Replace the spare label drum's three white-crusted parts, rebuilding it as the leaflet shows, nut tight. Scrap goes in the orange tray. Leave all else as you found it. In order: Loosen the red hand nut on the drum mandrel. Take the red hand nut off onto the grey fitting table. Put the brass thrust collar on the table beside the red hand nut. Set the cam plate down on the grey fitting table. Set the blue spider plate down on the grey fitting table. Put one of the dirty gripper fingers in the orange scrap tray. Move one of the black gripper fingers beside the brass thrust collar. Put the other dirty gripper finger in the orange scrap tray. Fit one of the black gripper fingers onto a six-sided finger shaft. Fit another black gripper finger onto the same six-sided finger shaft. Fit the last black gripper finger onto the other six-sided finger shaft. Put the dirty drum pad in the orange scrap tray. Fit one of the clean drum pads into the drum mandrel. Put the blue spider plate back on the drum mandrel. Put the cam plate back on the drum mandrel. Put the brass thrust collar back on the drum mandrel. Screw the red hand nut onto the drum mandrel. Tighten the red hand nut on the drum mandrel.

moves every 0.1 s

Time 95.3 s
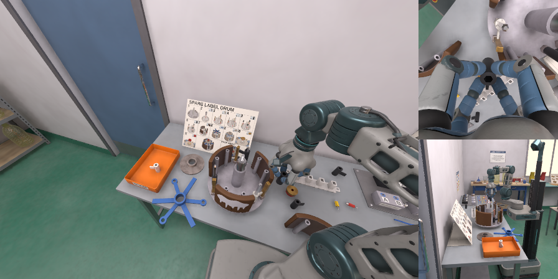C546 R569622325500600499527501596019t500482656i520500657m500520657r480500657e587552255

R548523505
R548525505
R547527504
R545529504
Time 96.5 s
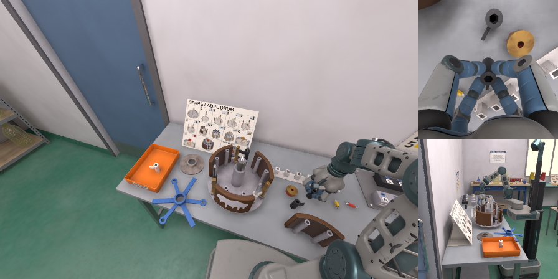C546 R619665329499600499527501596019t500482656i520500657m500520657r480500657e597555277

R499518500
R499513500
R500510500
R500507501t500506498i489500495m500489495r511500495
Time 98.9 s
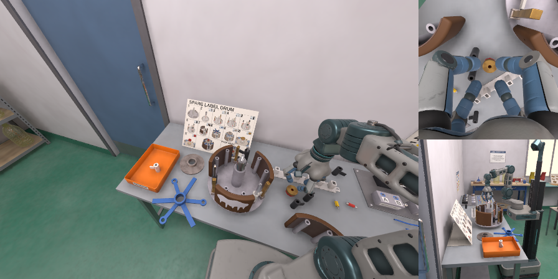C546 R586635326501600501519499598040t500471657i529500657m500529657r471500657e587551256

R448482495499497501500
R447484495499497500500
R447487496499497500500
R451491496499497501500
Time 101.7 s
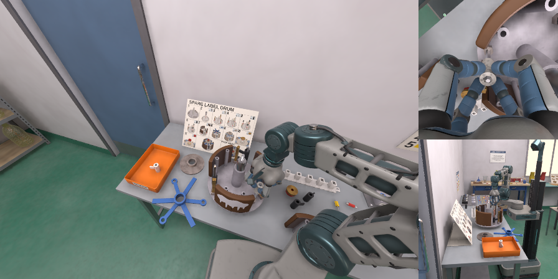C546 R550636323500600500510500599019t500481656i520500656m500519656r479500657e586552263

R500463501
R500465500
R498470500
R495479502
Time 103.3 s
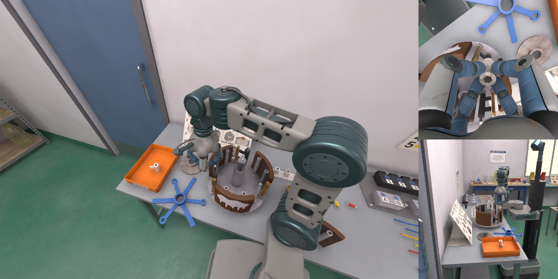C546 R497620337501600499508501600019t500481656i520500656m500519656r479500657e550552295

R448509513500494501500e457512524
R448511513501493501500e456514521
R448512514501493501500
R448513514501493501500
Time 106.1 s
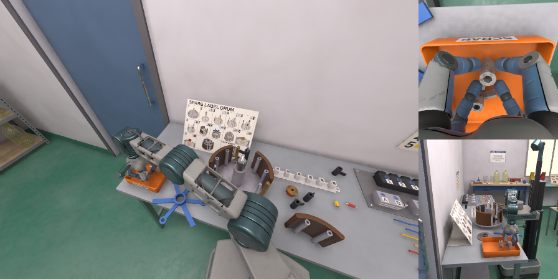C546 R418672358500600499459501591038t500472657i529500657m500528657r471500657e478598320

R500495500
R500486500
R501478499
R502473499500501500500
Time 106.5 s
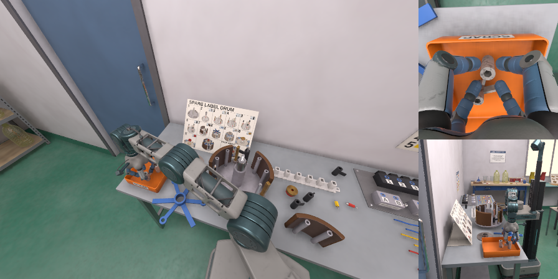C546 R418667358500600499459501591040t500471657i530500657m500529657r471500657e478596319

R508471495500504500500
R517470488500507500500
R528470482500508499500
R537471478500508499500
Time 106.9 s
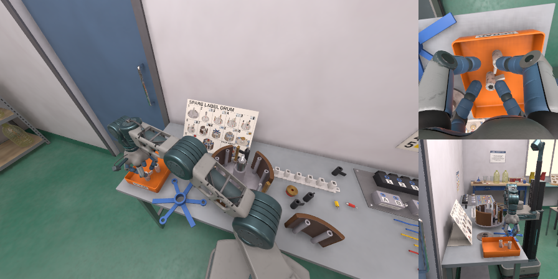C546 R425654353500600500467500594040t500471657i530500657m500529657r471500657e486584316

R542474476500508500500e545466488
R544476476499508500500
R546478477499508499500
R546480478499507499500
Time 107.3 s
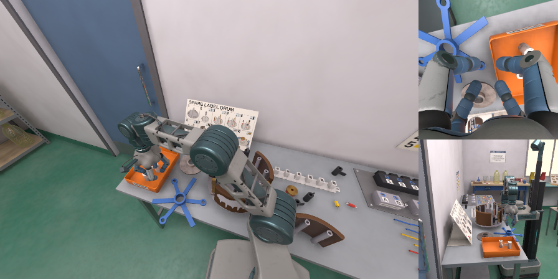C546 R440645344500600500477500597040t500471657i530500657m500529657r471500657e506570310

R548481479499507499500
R550482482499507499500
R551484484499507499500
R552485486499507500500
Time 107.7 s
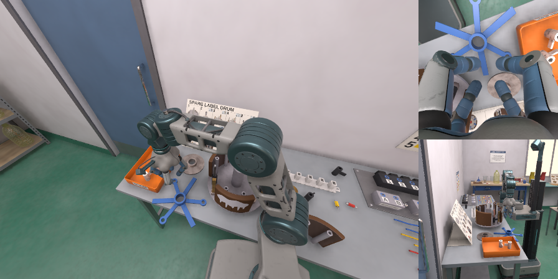C546 R464636335500600501489499599040t500471657i530500657m500529657r471500657e527559302

R553486487499507500500
R553488489499506499500
R553490490499506499500
R554491491499506499500
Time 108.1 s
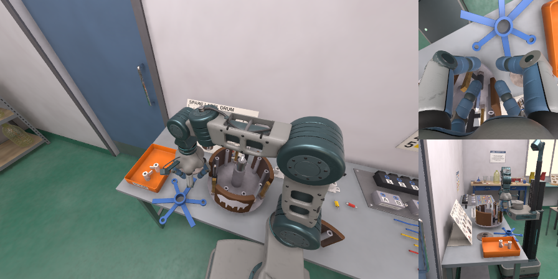C546 R487631330500600500499500600040t500471657i530500657m500529657r471500657e549553294

R555491492499506499500
R554493493499506499500
R554494493499505499500
R555495492500505499500
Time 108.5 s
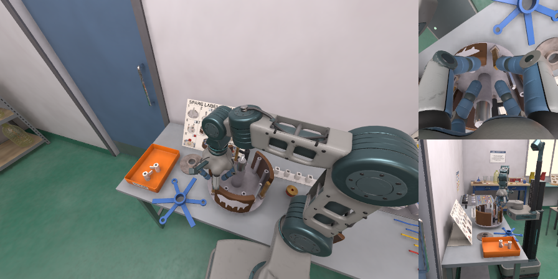C546 R510628326500600500507500600040t500471657i530500657m500529657r471500657e567551284

R555496492500505499500
R554497492499505499500
R554498492499506499500
R554499491500506500500
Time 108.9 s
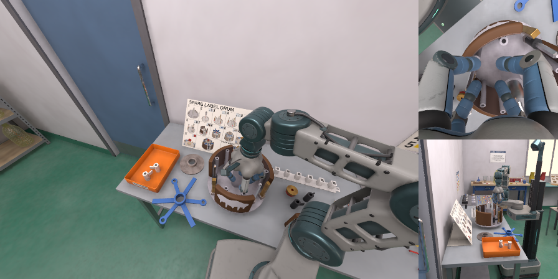C546 R534627323500600500515500599040t500471657i530500657m500529657r471500657e582551270

R554500491500506500500
R554501492499506499500
R554503492499506499500
R554505493500506499500
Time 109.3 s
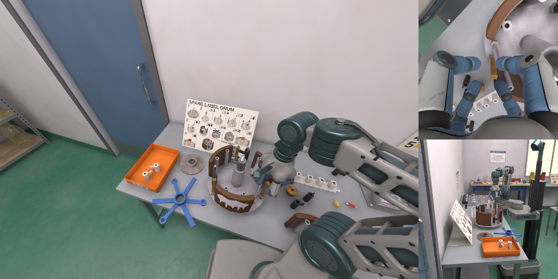C546 R557627319499600500524501597040t500471657i530500657m500529657r471500657e590553255

R554508495500506499500
R553511498500507499500
R551516500500507499500e496495493
R550520502500508499500
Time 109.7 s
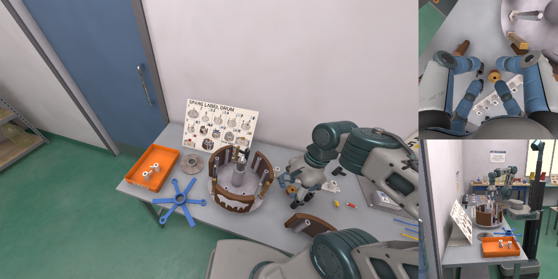C546 R580632317499600500533501594040t500471657i530500657m500529657r471500657e588552247

R547526504500508499500
R541534507501508499500
R532540506501507499500
R521542504501507499500
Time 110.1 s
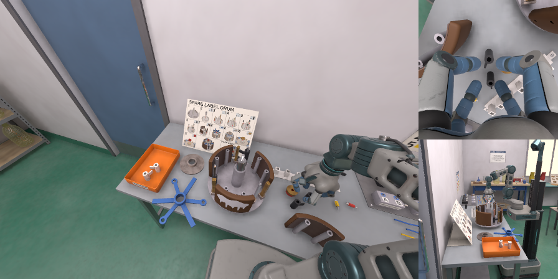C546 R596644318499600499543501590040t500471657i530500657m500529657r471500657e588551254

R510538503501505499500
R503530502
R500518501
R499508501
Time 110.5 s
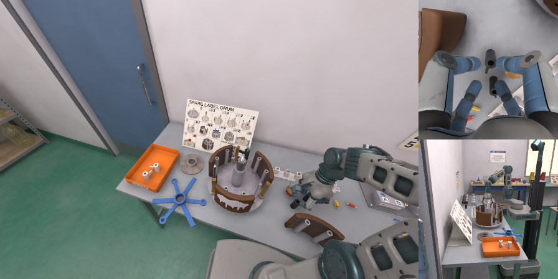C546 R601658319500600500548500588040t500471657i530500657m500529657r471500657e589551262

hold
hold
hold
R500509501500502500500
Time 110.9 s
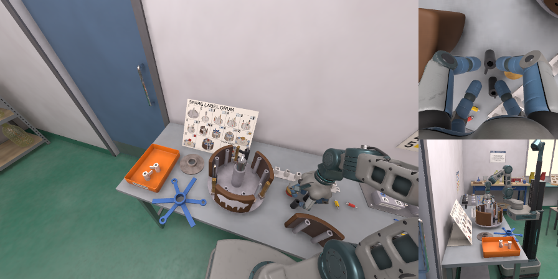C546 R600660320500600500548500588040t500471657i530500657m500529657r471500657e589551263

R500519502499503500500
R499525503
R499526502500501500500t500505500i496500500m500495500r505500500e507506519
R500521500501501500500t500511500i489500500m500489500r511500500
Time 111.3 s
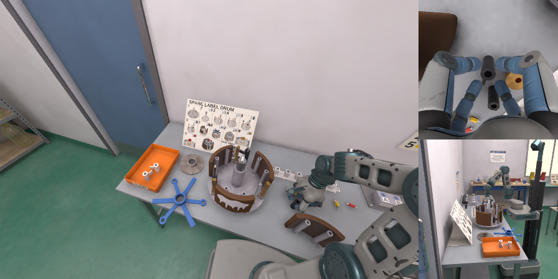C546 R600670320500600499550501586035t500473657i528500657m500527657r473500657e591553271

R501514499t500511500m500489500r511500500
R500507501t500510500i489500500m500489500r511500500
Rt500505500i501500500m500501500r499500500
Rt500504497i493500496m500492496r509500495
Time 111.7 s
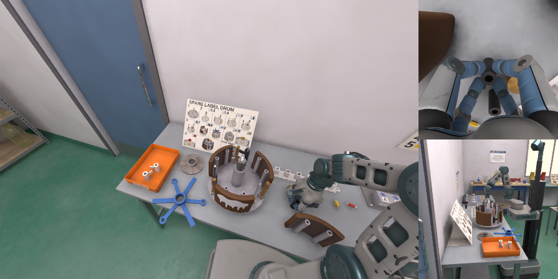C546 R600673321500600500551500586021t500482658i522500658m500522658r478500658e592553274

Rt500509494i484500491m500483491r518500490
R500499500t500513491i476500487m500476486r524500486
R500492499t500513493i478500488m500477487r523500487
R500483500t500512494r522500488
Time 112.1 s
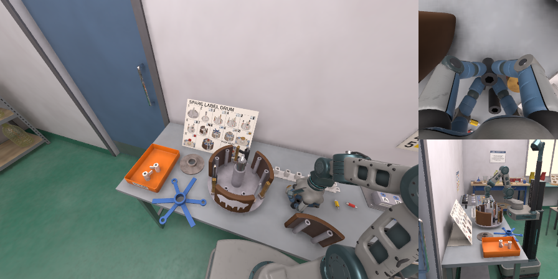C546 R600671320500600500551500586019t500483656i521500657m500520657r480500657e591553272

R500470500
R500460501
R498455500500499500500
R494454500499497500500
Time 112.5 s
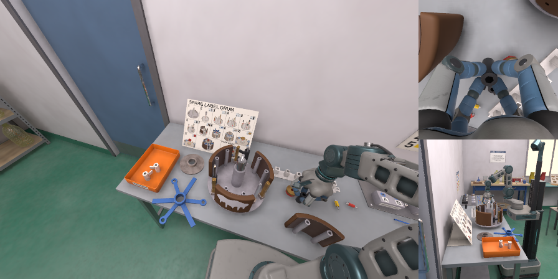C546 R600656320500600501550499587019t500483656i521500657m500520657r480500657e589551261

R485454501499494500500
R477455502499493500500
R469459502499492500500
R463463502500492500500
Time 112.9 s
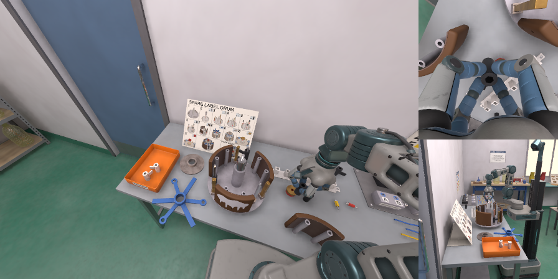C546 R591637321500600500541500591019t500483656i521500657m500520657r480500657e587551252

R459467503500492500500
R457470502499491500500
R455473503499491501500
R453476503499491501500
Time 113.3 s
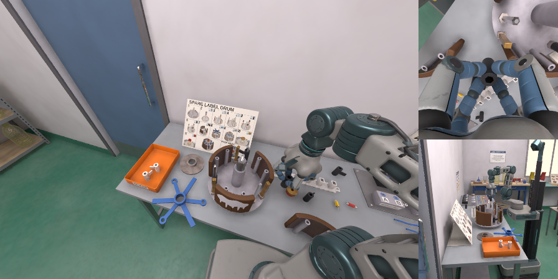C546 R570622322500600501528499596019t500483656i521500657m500520657r480500657e588552251

R453480502499491500500t500511495i479501489m500477487r522501488
R455485502499490500500i479501489r522501488
R463493502500491501500i479501489r522501488
R473501501500492501500i479502489r522502488
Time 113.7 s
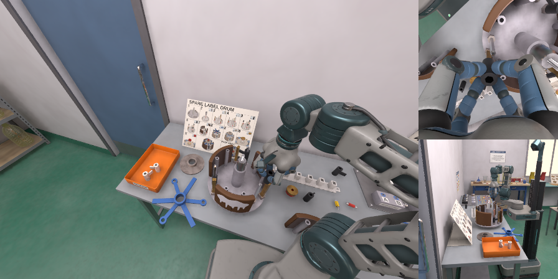C546 R553617323500600500515500599019t500483656i521500657m500520657r480500657e588552259

R485507501500494501500i479502489r522502488
R494510501500496500500i479502489r522502488
R499507500i479502489r522502488
Ri479502489r522502488
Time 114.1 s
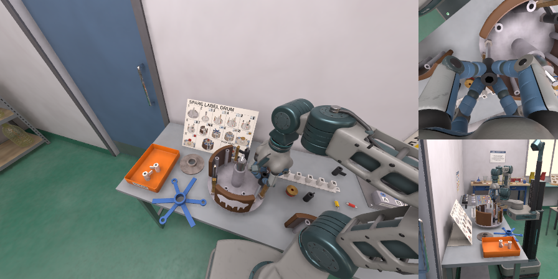C546 R550620323501600500510500599019t500483656i521500657m500520657r480500657e587552261

Ri479502489m500476487r522502488
R500500500i479502489r522502488
Ri479502489r522502488
R500502499501500500500i479502489r522502488
R500504499503500500500i479502489r522502488
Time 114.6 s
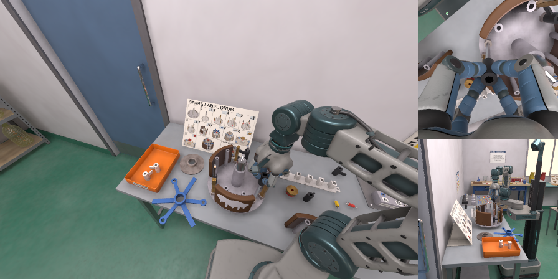C546 R550621323500600501510499599019t500483656i521500657m500520657r480500657e588552261

R500505499i479502488m500476486r522502488
R500504500i479502488r522502488
R500504500i479502488r522502488
R500504500i479503489m500477487r522503488
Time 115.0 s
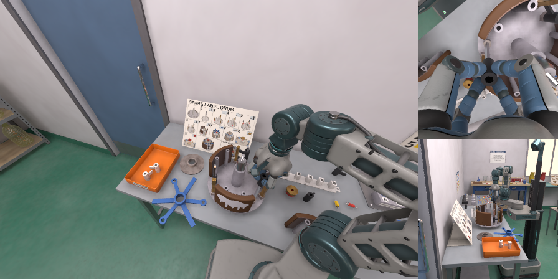C546 R550623323501600503510497599019t500483656i521500657m500520657r480500657e589552260

R500504500i479503489r522503488
R500505500t500510495i479503489r522503488
R500505500i479503489r522503488
R501504500i479503489r522503488
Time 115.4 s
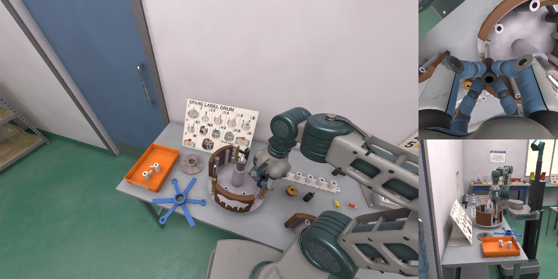C546 R550625323501600503510497599019t500483656i521500657m500520657r480500657e588552261

Ri479503489m500476486r522503488
Ri479503489r522503488
Ri479503489r522503488
Ri479503489r522503488
R499501500i479503489r522503488
R499509500i479503489r522503488
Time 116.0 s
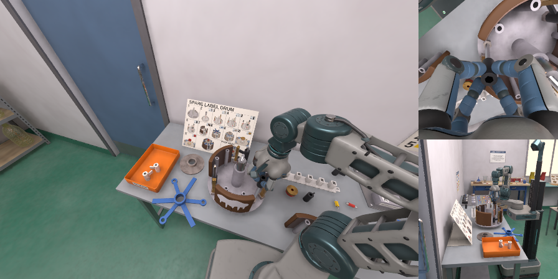C546 R550626323500600503510497599019t500483656i521500657m500520657r480500657e588552261

R500518500i479503489r522503488
R501526500i479503488r522503488
R500531500i479503489r522503488
R500533500i479503489r522503488
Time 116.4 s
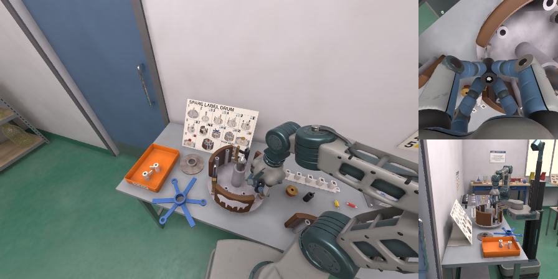C546 R550638323501600503510497599019t500483656i521500657m500520657r480500657e587552263

R500533500i479503489r522503488
R500533499i479503489r522503488
R500532499i479504489r522503488
R500525500i479504489r522504488
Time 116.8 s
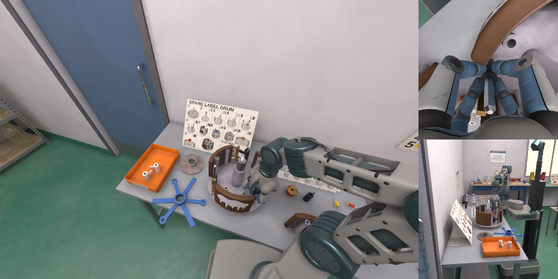C546 R550651323501600502510497599019t500483656i521500657m500520657r480500657e584551268

R500517500i479504489r522504488
R500512500i479504489r522504488
R500510500t500507497i484503492m500482490r517503491
Rt500503499i494501498m500494497r506501498
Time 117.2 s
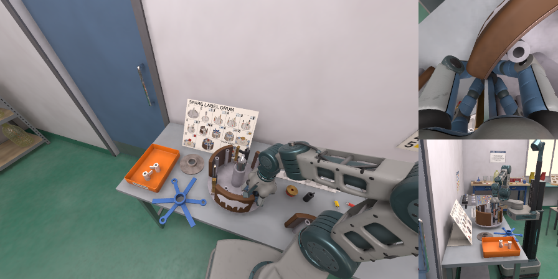C546 R550657323501600503510497599019t500483656i521500657m500520657r480500657e581551271

Rt500499500i501500500m500501500r499500500
Rt500497500i503500500m500503500r497500500
R500500500t500495500i505500500m500504500r495500500
Rt500490501i509500500m500508500r492500500
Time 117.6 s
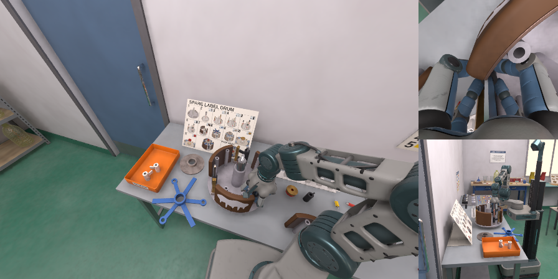C546 R550657323500600503510497599027t500478657i525500657m500524657r476500657e581551271

Ri506500500m500506500
Ri503500500r496500500
R500499500
R500491500
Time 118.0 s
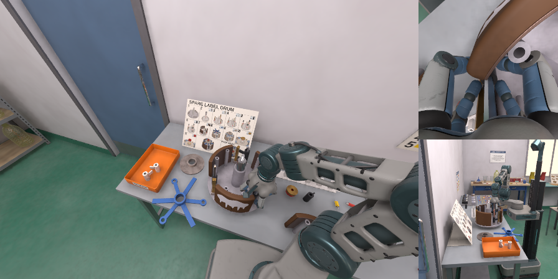C546 R550657323501600503510497599040t500471658i529500657m500529657r470500657e581551271

R500481500
R500469500
R500459500
R500452500
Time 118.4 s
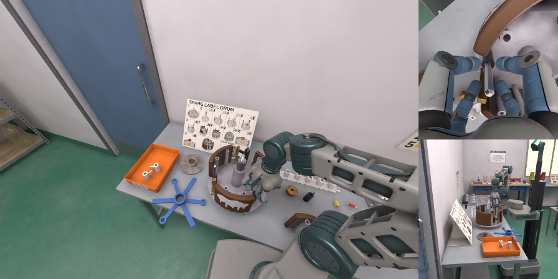C546 R550642323500600503510497599040t500471658i529500657m500529657r470500657e586551264

R500452500
R501460500
R504470501499501500500
R512482502500502500500
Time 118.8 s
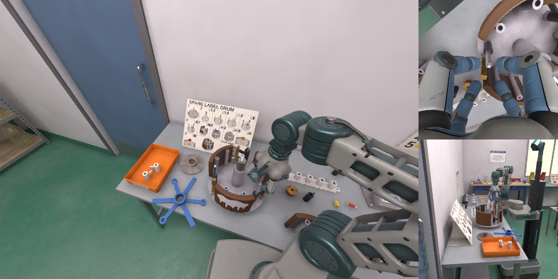C546 R552626323500600503511497599040t500471658i529500657m500529657r470500657e589552260

R522492502500502500500
R534502503500503500500
R543510504499503500500
R548517505499503499500
